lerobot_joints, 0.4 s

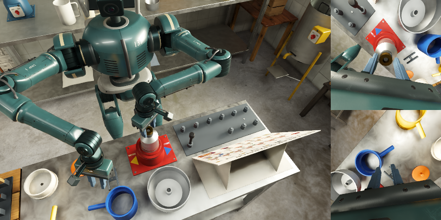R joints 116 37 -125 97 -87 68 87, 531 -226 164, 22 -14 -97, -52 -85 0, 28. L joints 101 16 -91 98 -79 91 117, 408 2 217, 0 1 -100, 57 -82 -1, 45. Torso joints 412. Base. Camera 844 -93 926, -57 21 -80, 35 94 1
{"right_j1.pos": 115.6, "right_j2.pos": 37.0, "right_j3.pos": -125.0, "right_j4.pos": 96.6, "right_j5.pos": -87.0, "right_j6.pos": 68.4, "right_j7.pos": 87.0, "right_grip.pos": 26, "left_j1.pos": 100.8, "left_j2.pos": 15.7, "left_j3.pos": -90.7, "left_j4.pos": 98.0, "left_j5.pos": -79.4, "left_j6.pos": 91.5, "left_j7.pos": 116.7, "left_grip.pos": 41, "t1.pos": 411.6, "forward.pos": 0.0, "left.pos": 0.0, "turn_left.pos": 0.0}

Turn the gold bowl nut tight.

{"right_j1.pos": 115.2, "right_j2.pos": 37.0, "right_j3.pos": -125.3, "right_j4.pos": 96.7, "right_j5.pos": -87.4, "right_j6.pos": 67.9, "right_j7.pos": 87.3, "right_grip.pos": 26, "left_j1.pos": 102.7, "left_j2.pos": 15.6, "left_j3.pos": -93.6, "left_j4.pos": 98.3, "left_j5.pos": -78.1, "left_j6.pos": 88.9, "left_j7.pos": 159.0, "left_grip.pos": 41, "t1.pos": 416.2, "forward.pos": -0.1, "left.pos": 0.0, "turn_left.pos": 0.0}
